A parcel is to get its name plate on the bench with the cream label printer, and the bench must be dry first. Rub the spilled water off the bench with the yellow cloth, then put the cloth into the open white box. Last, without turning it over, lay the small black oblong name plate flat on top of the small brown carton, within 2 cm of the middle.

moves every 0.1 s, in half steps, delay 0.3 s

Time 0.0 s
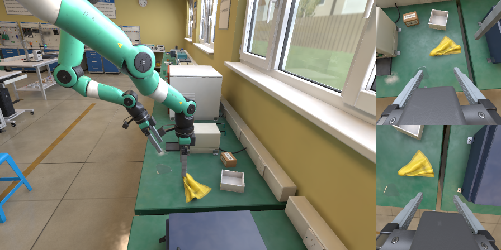C524 R496619426500600500508500400080e462515398 L470618465548588503507500400080e385539459

hold
B503497501
B510491504
B521482509
B532473513
B541465517
B547460519
B550457521
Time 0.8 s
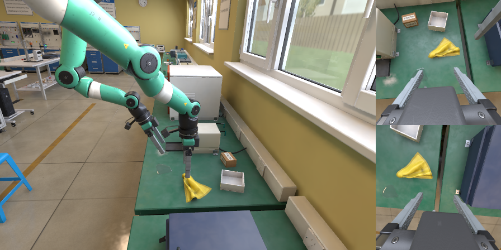C524 R503619422500600500510500400080e470515394 L476618461548588504509500400080e392539453

B551457521
B549459521
B544463519
B537468516
B529475512
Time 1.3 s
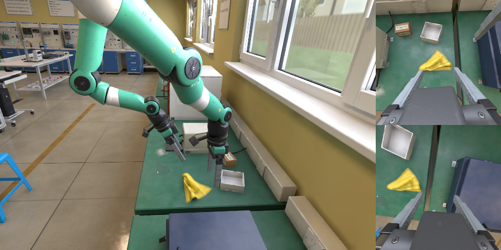C524 R528619410500600500517500401080e497515380 L499618447548588508516500401080e415539433

B518484507
B508494503
hold
hold
hold
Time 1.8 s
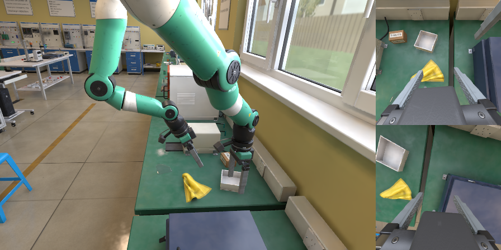C524 R542619404500600500520500402080e512515373 L512618440547588510520500402080e428539423

hold
R503500503502500499500
R518498518508500493500 L500500504500498500500
R536494539515500485500e500498500 L500498511500496500500
R555474560520500481500e493510494 L502498514500494500500
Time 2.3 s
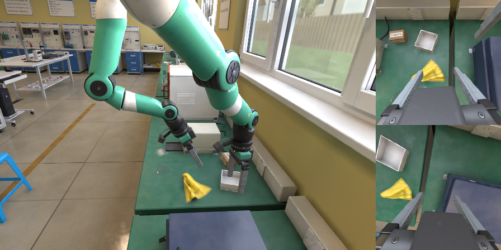C524 R542619405500600500520500402080e512515373 L511618440547588510520500402080e428539423

R567458563521500478500e490518487 L502498516500492500500
R579466535522500476500e477550455 L501498517501492502500
R585488491525500470500e468572427 L501498517501492502500
R585502448526500463500 L499498518501492502500
R580502422526502459500 L501498517500492500500
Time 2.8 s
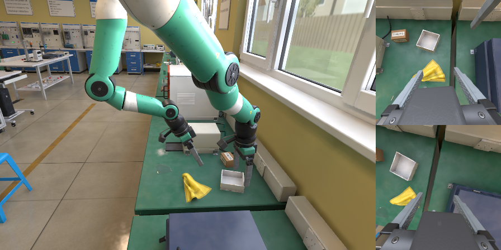C524 R551615414511599511521509403080e511517371 L511618443547588511524500403080e429539422

R569488405523502456500 L499498520500492500500
R557472392520502453500 L499498520500492500500
R540452382516504450500 L499498520501492502500
R527434376514504449500 L499498518501492502500
R510418377510506451500 L499498518501492502500
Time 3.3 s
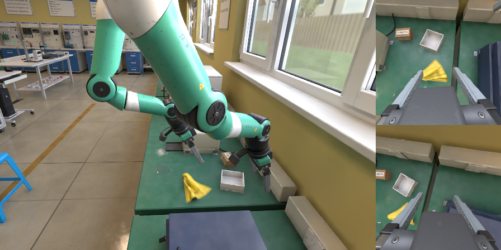C524 R566614401534590526524519405080e500534351 L511618446546588513528500404080e430539421

R501404381506506452500 L499498518501492502500
R489396388503508454500 L499498518500490500500
R482390393501508456500 L497496519500490500500
R473386398500508457500 L497496519500490500500
R468382405499508460500 L498496520501492502500
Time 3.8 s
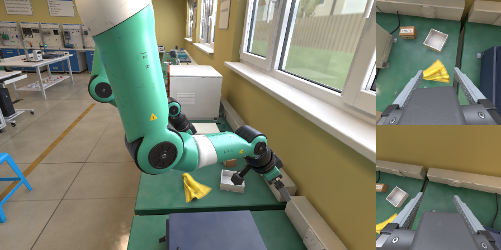C524 R569599378561573531527517405080e478542333 L511617449544588516533500406080e431539421

R464378411496508463500 L498498520501492502500
R460374417494510464500 L497498519501492502500
R457372421493510466500 L497498519501492502500
R454372426493510466500 L497498519500492500500
R455376432493510468500 L499498518500492500500
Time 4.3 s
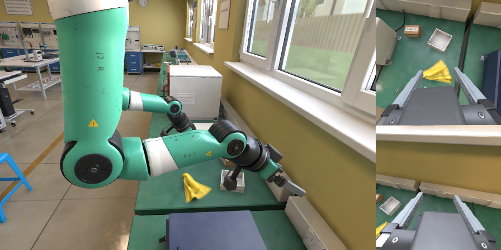C524 R563577361578556527526510404080e456541325 L511617453543589518539500408080e432540420

R457388442493508473500 L498498516
R468418459496506480500
R482452477497504488500
L499500503500498500500
hold
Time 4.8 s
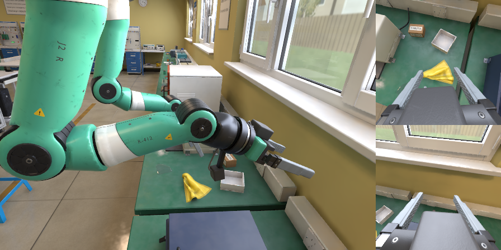C524 R554555349589541520522501402080e440535323 L510617456542589520543500410080e433540419

hold
hold
hold
R500506500e500506500 L500506500e502506499
R500516500e500516500 L500516500e502518499
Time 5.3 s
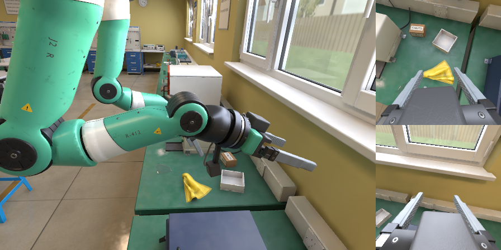C524 R554552347590539519520500402080e438534323 L510617456541589520543500410080e433540419

R500532500e500532500 L500530500e502532499
R500546500e500546500 L500546500e503546501
R500560500e499554498 L500560500e503556501
R500570500e499558498 L500570500e505560502
R500570500e499558498 L500568500e505560502
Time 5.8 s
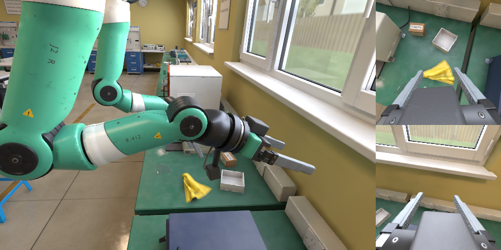C524 R554556347590539519520500402080e438538323 L510620456541589520543500410080e434543419

R500566500e500558500 L500564500e503560501
R500560500e500558500 L500562500e503560501
R500558500e500560500 L500558500e500560500
R500558500e500560500 L500558500e500560500
R500560500e500560500 L500558500e500560500
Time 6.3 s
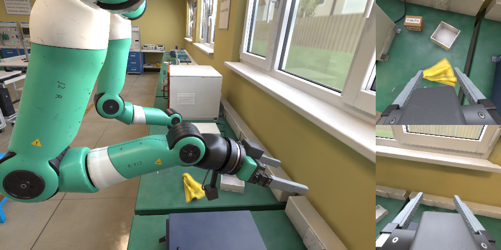C524 R554568347590539519520500402080e438549323 L510633456541589520543500410080e434554419

R500560500e500560500 L500560500e503560501
R500558500e500560500 L500558500e500560500
R500560500e500560500 L500560500e503560501
R500558500e500560500 L500560500e500560500
R500558500e500560500 L498558501e500560500
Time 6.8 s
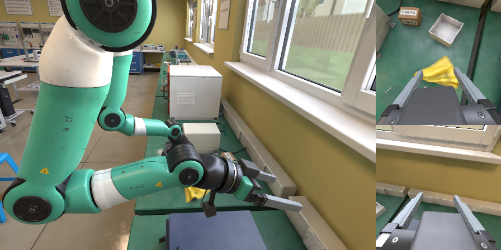C524 R554580347590539519520500402080e438560323 L510644456541589520543500410080e434566420

R500558500e500560500 L500560500e500560500
R500558500e500560500 L500558500e500560500
R500560500e500560500 L500560500e500560500
R500554500e500560500 L500554500e500560500
R500544500e502558499 L500544500e497556499
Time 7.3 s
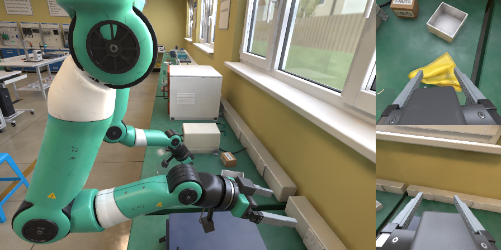C524 R554591347590539519520500402080e438571323 L510655456541589520543500410080e434577419

R500530500e502542499 L500530500e497542499
hold
L500506500
hold
hold
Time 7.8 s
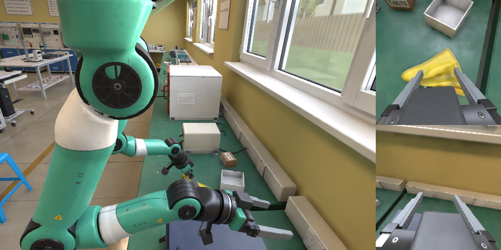C524 R554598347590539519520500402080e438581323 L510663456541589520543500410080e434586419

hold
L498502501499500503500
R500500500 L488512503
L478520505498500505500
L478522505
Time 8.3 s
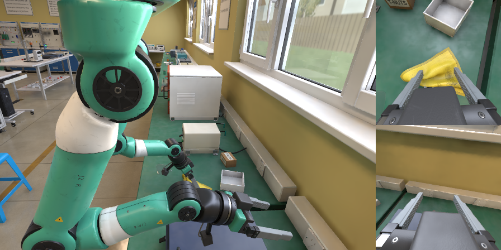C524 R554599347590539519520500402080e438581323 L510663456541589520543500410080e433586419

L484516502499500503460
L494510500499500503460
L498504501500500500460
L500502500500500500460
L500500500500500500460
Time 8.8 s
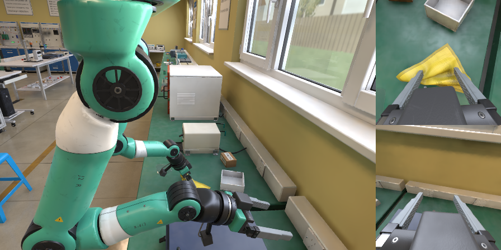C524 R554599347590539519520500402080e438581323 L507666457539590519543500410070e434586418

L500500500500500500460
L500502500
L500504500
L500506500
L500506500
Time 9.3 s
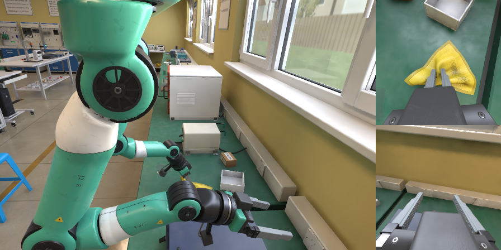C524 R554599347590539519520500402080e438581323 L507666457539590519543500410002e434586418

L500506500
L500508500
L500508500
L500508500
hold
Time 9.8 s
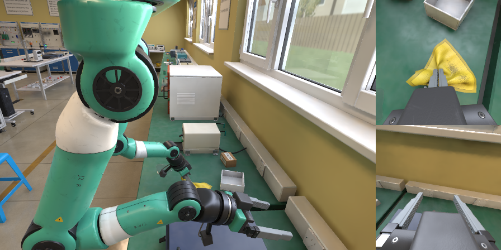C524 R554599347590539519520500402080e438581323 L507667457539590519543500410002e434586418

hold
hold
hold
hold
hold
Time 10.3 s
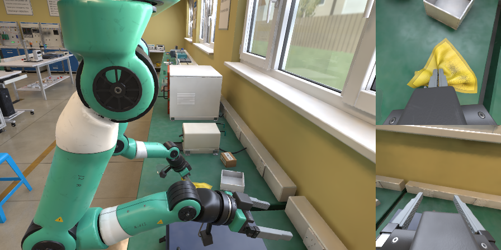C524 R554599347590539519520500402080e438581323 L507668457539590519543500410002e435587419

L498506501
hold
hold
L499504498
hold
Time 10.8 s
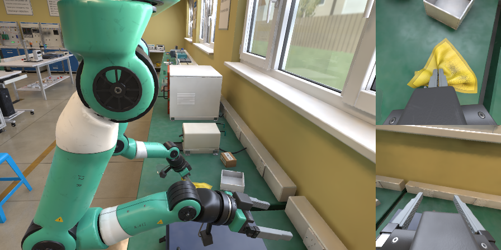C524 R554599347590539519520500402080e438581323 L507668457540590519543500410002e435587418

hold
hold
hold
L497476499501490497500
L496446502503482492500
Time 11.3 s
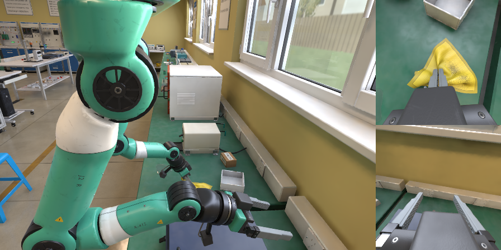C524 R554599347590539519520500402080e438581323 L507668457539590519543500410002e434587419

L487414512509472485500
L474398526511464480500
L445408551510458483500
L421430576509454490500
L399458596505450496500
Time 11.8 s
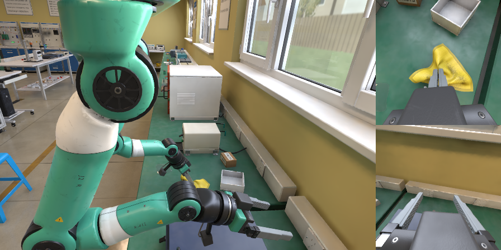C524 R554599347590539519521500402080e439581323 L506658458541587526553500415002e428585417

L388478606504450498500
L381492611504448498500
L381502611504448498500
L385522605503448501500
L393546598499450503500
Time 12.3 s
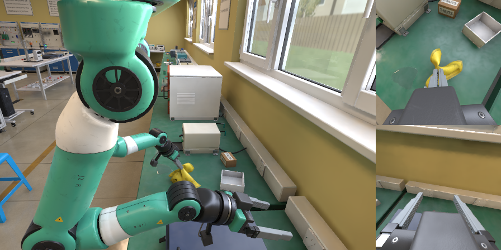C524 R554599347590539519520500402080e438581323 L489649474536584540576499435002e432582401

L416572574492454507500
L439590551488458507500
L464590528488464507500
L482578514492472506500
L493552505495482504500
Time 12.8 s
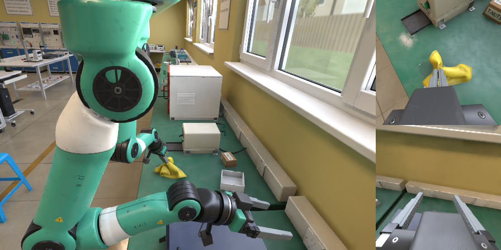C524 R554599347590539519521500402080e438581323 L471658491521585548592499461002e447585405

hold
hold
hold
hold
hold
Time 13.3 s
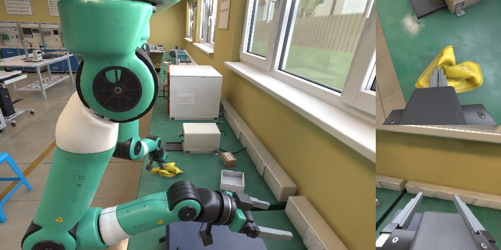C524 R554599347590539519521500402080e438581323 L469668492513588547596500473002e447587411

L487504505
L466504516
L439504531
L414504544
L431504541
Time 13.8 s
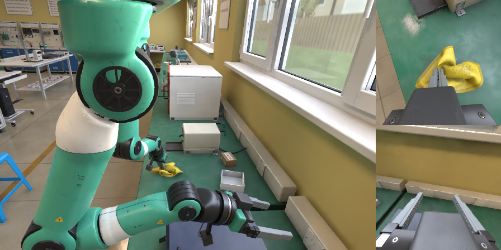C524 R554599347590539519520500402080e438581323 L468668493513588547596500473002e448587411

L484504528
L545504510
L591504495
L594504487
L563504485
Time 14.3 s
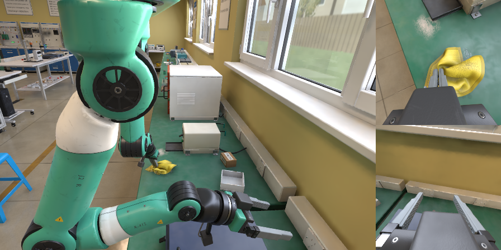C524 R553599347590539519521500402080e438581323 L460668499513588546596500473002e451588415

L507504486
L451506490
L408506492
L381506495
L401506486
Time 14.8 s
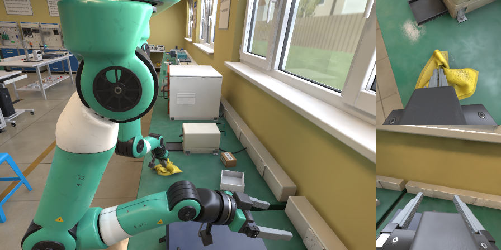C524 R554599347590539519520500402080e438581323 L469668498513587547596500473002e449588415

L453506470
L514506451
L563506437
L594506429
L607506428
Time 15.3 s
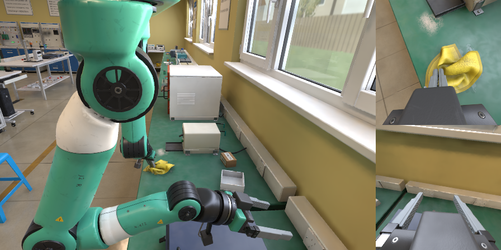C524 R554599348590539519520500402080e438581323 L455668495513587547596500473002e454587412

L587506438
L542506461
L488506486
L437506511
L402506525
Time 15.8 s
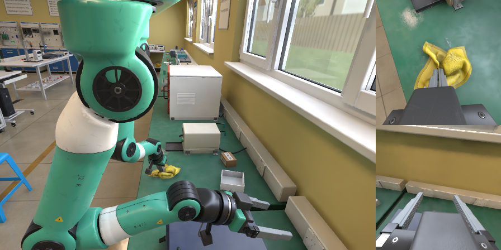C524 R553599348590539519520500402080e438581323 L471668484512587547596501473002e442585406

L383506535
L410504535
L474506521
L540506507
L590506498
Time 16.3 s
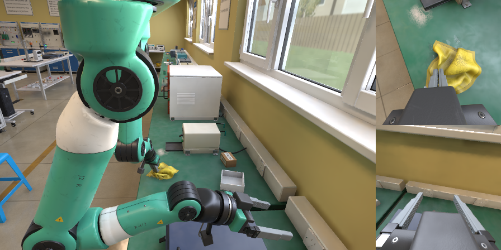C524 R554599347590539519521500402080e438581323 L457668488514587546596499473002e454586406

L618504493
L632504489
L601504498
L543504515
L476506531498500496500
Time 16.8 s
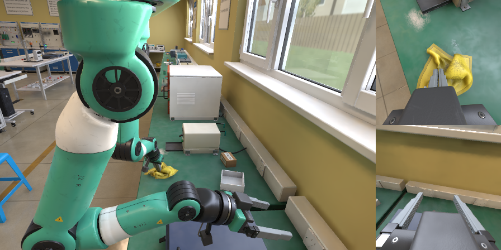C524 R553599347590539519520500402080e438581323 L469668489511588547596502473002e445586408

L426506546
L396504553
L382504555
L394504552
L419504546
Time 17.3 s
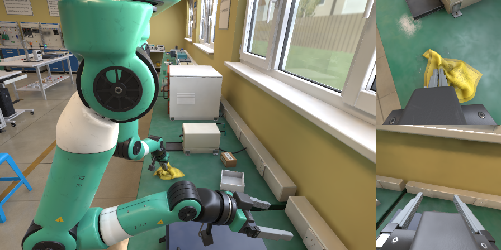C524 R554599347590539519521500402080e438581323 L468668494514588546596499473002e448587412

L470506532
L528506516
L579504502
L612504495
L629504488
